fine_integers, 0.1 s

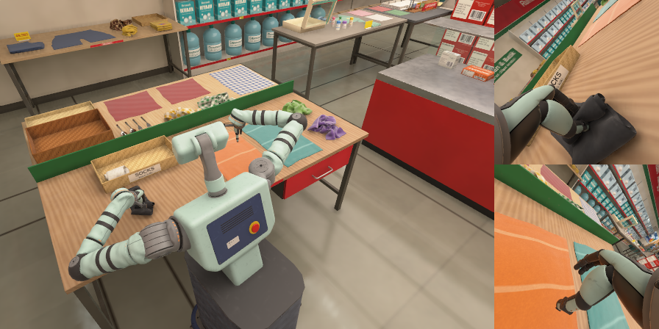R 535 -434 903, 0 0 -100, 70 -72 0, 59, tips 13 3 104, 18 75 106, 3 75 106. L 538 147 772, 11 -10 -99, -74 65 -15, 4, tips 13 -24 105, 18 -41 105, 4 -41 106. Base. Camera -509 396 1814, 58 -50 -64, -65 -76 0
53517,-43447,90274,29094,11787,-37,5940,1250,339,10445,1771,7548,10558,322,7530,10561,53849,14730,77183,-12689,28011,-2083,378,1255,-2429,10499,1795,-4063,10500,365,-4069,10587,0,0,0

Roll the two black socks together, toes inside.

53536,-43447,90263,29093,11786,-44,5965,1262,310,10444,1768,7566,10556,325,7547,10563,53985,14634,77046,-12687,28009,-2088,0,1651,-6044,8795,1477,-2019,9315,451,-2775,9816,3,-22,0
